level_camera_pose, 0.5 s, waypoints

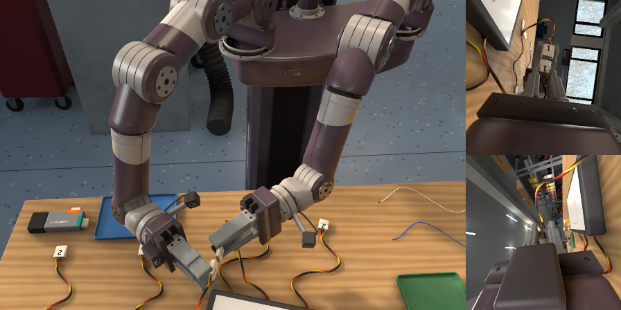R -52 599 335, 68 -10 -73, 11 99 -3, 23. L -27 600 396, -81 8 -58, -12 -99 3, 20. Camera 707, 0 69 72, 100 1 0
R487650334568490427511599497023 L493650349419508442488401503020

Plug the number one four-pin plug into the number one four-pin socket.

R488650336568488428513599496000 L493650349419508442488401503000
